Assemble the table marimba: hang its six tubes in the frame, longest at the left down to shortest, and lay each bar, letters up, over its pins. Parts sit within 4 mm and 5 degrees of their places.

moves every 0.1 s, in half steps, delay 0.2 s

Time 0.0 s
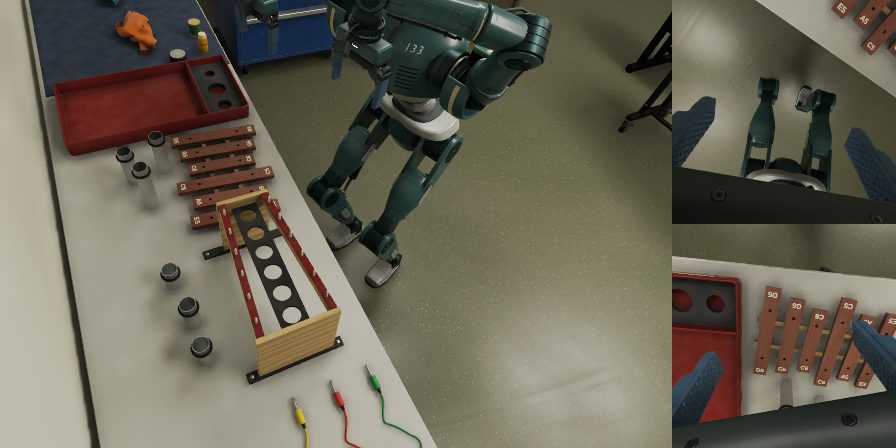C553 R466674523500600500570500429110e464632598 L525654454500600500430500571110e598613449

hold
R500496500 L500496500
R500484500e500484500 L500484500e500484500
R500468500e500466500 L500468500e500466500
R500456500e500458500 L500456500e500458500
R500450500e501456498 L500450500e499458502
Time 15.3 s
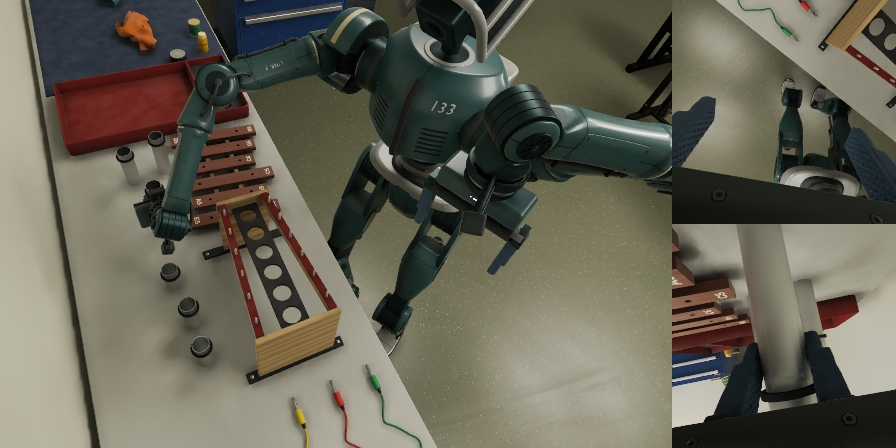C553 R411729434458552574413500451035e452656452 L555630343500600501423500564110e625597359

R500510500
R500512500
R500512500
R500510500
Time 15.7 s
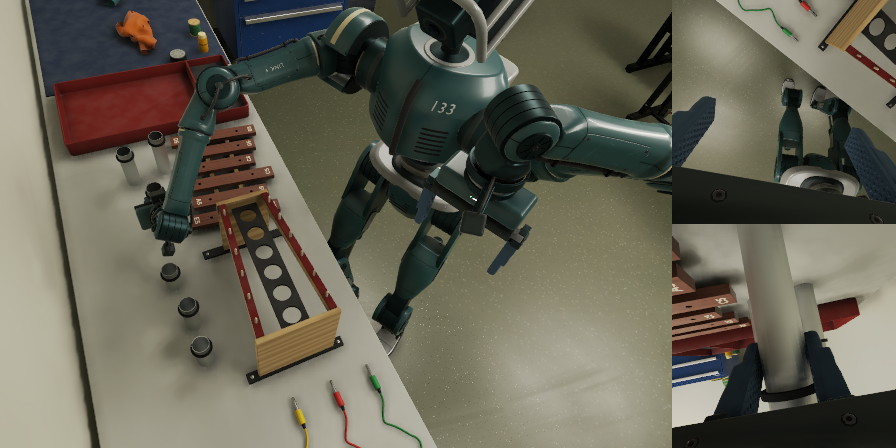C553 R411731434458552574413500451035e453657451 L555630343500600501423500564110e625597359

R500500500
hold
hold
hold
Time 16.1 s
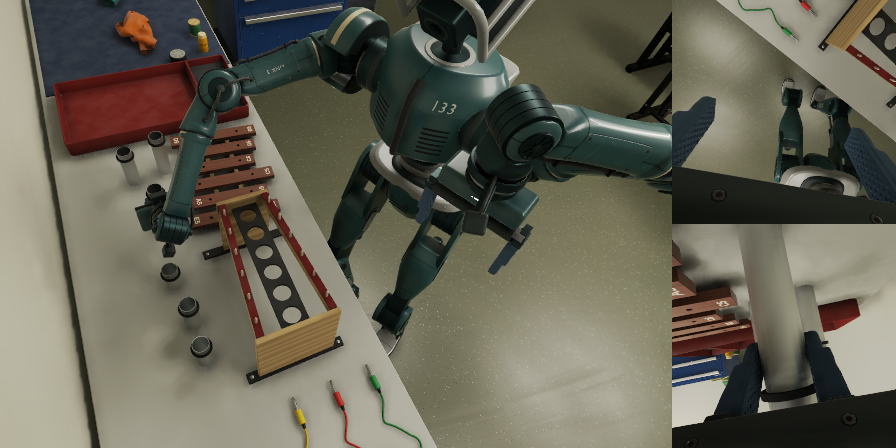C553 R411732434458552574413500451035e453658451 L556630343500600501423500564110e625597359

hold
hold
R500500500500500500523
hold
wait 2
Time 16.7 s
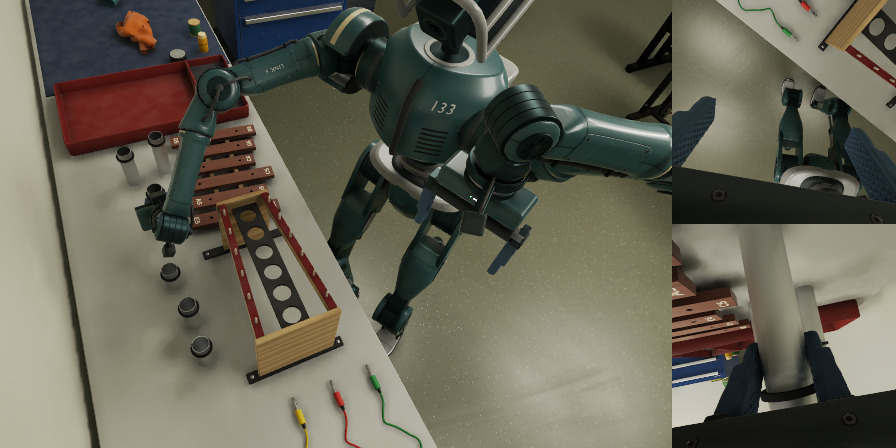C553 R411732434458552574413500451038e453658451 L555630343500600501423500564110e625597359

hold
hold
R503496495500500500504
R511486481
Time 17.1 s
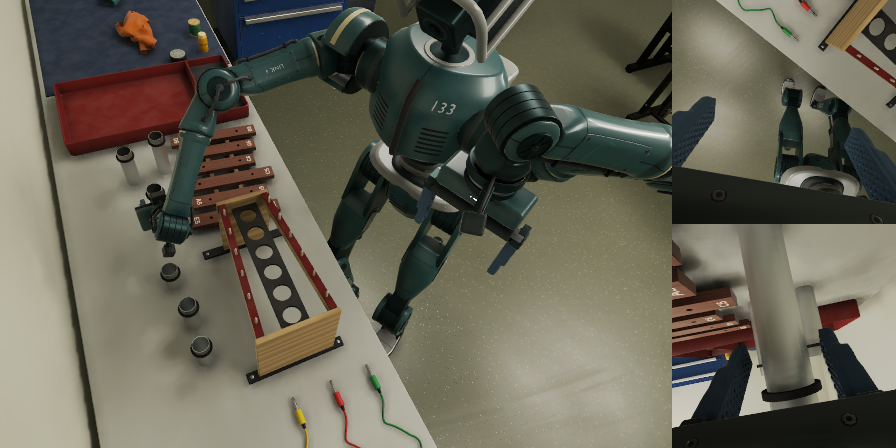C553 R411732434458552574413500451058e453658451 L555630343500600501423500564110e625597359

R517478468
R519474465498500499500
R518472471486500493500
R514470476465500481500
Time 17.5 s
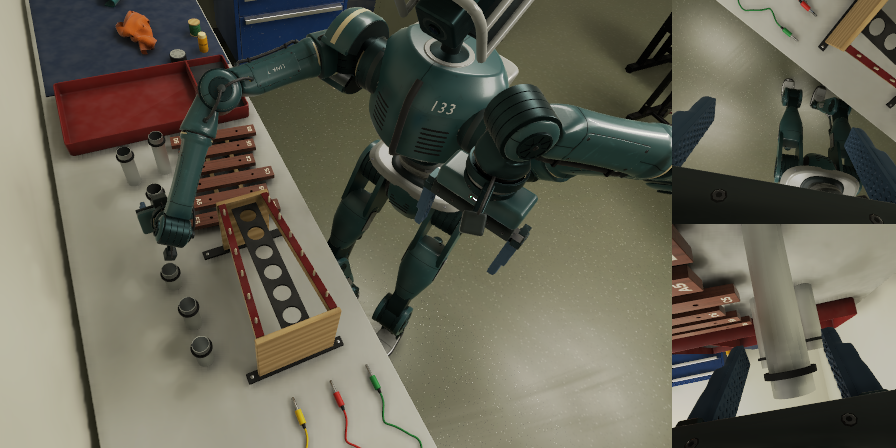C553 R414728429458552574413500451062e454657449 L556630343500600501423500564110e625597359

R510468482450500470500
R505466489447500468500
R503464492445498470500
R502462497450496470500
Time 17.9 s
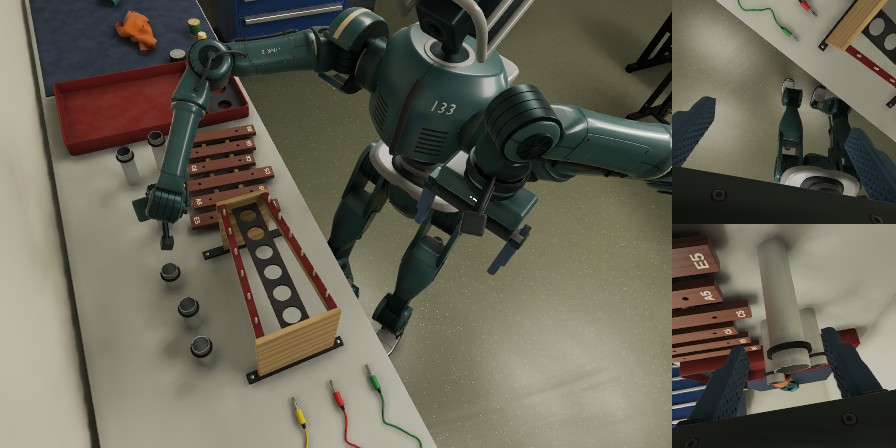C553 R417721424468577555413500450062e449647457 L555630343500600501423500564110e625597359

R497456505453488470500
R489450519457476471500
R483456532462468471500
R479476541471466475500
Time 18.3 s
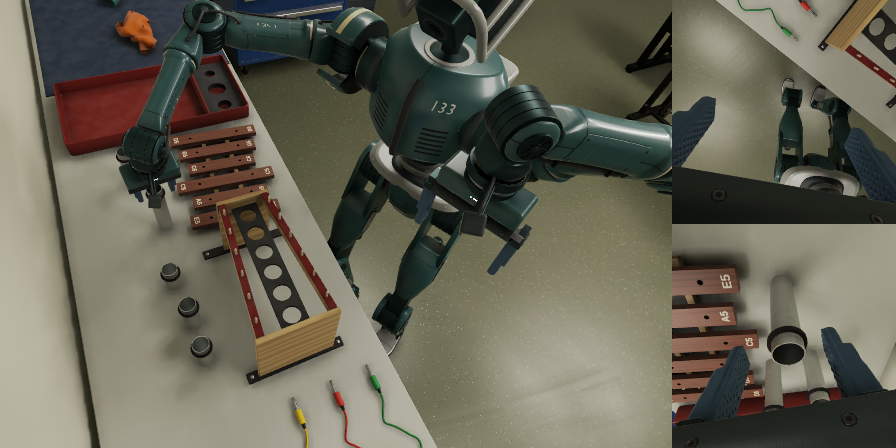C553 R417712424486597521417500444062e444640481 L556630343500600501423500564110e625597359

R482502536481470482500
R491526520491476492500
R497532505498484499500
R500518500
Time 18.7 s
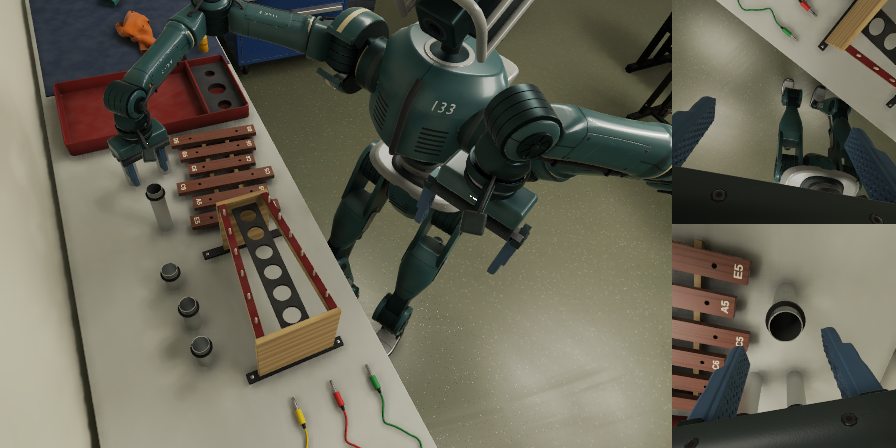C553 R413709432500600500433500426062e444642500 L555630343500600501423500564110e625597359

hold
hold
R499522502
R497544501501500498488
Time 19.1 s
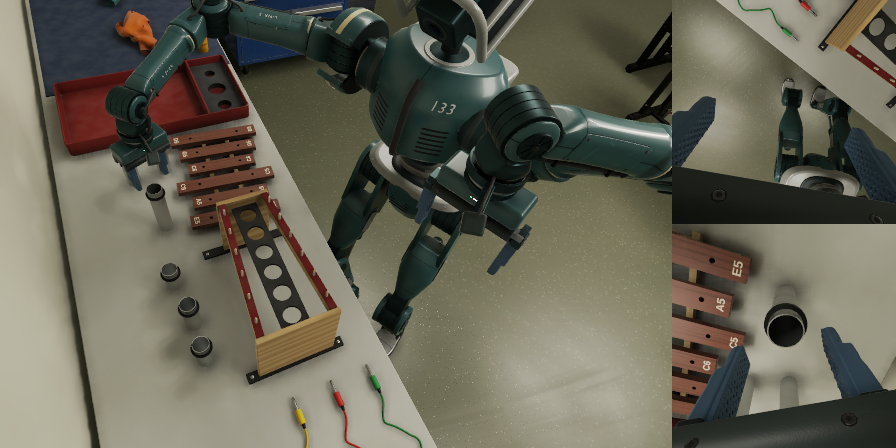C553 R413712432500600500437499423062e444643500 L556630343500600501423500564110e625597359

R498548499
R498540499
R500524500
R500508500
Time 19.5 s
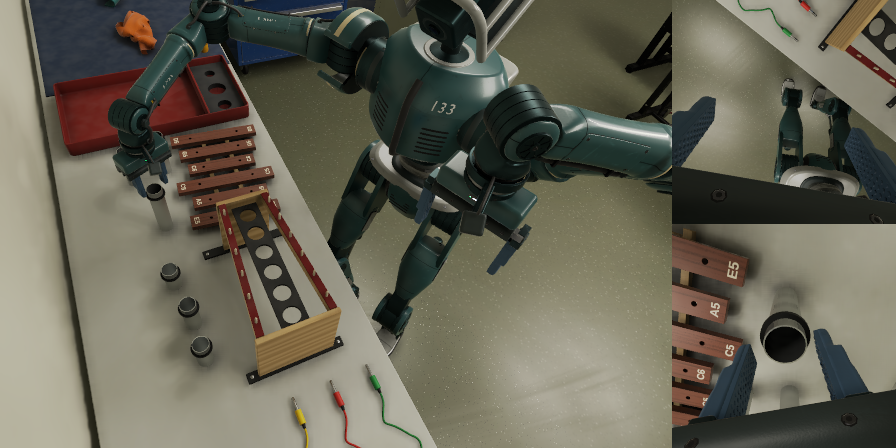C553 R412720432501600500437501423050e443646499 L555630343500600501423500564110e625597359

hold
R500500500500500500476
hold
hold
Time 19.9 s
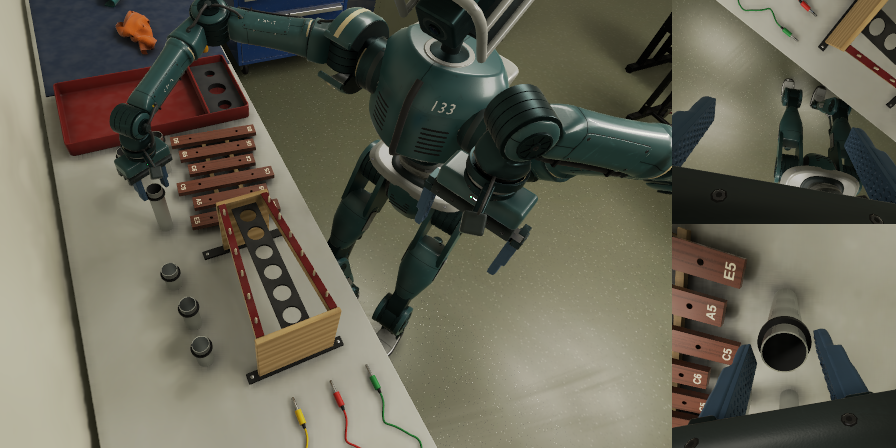C553 R412722432500600500437500423050e443647498 L555630343500600501423500564110e625597359

hold
hold
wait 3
R500476500e502482504
R501450498e503474507
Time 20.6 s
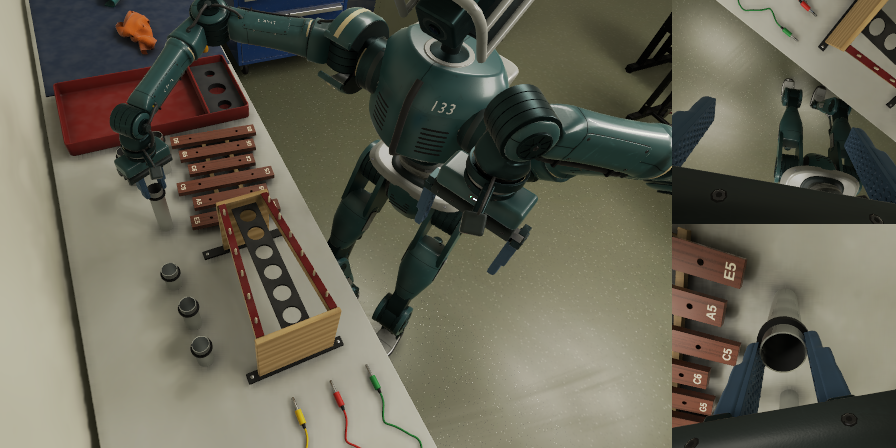C553 R412722432501600500437500423035e443647498 L555630343500600501423500564110e625597359

R506420495
R511400491
R522390479
R533390469
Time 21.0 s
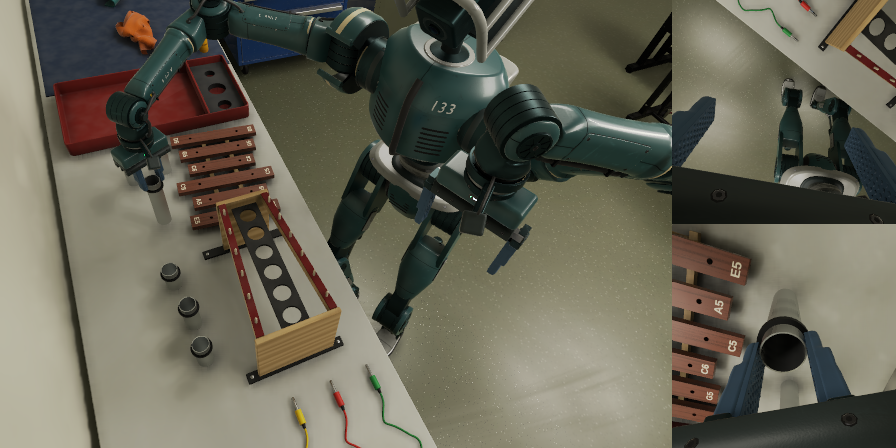C553 R413712432500600500436500423035e444643499 L555630343500600501423500564110e625597359

R547396457
R555406448
R565418438e507456451
R574428432e508458445
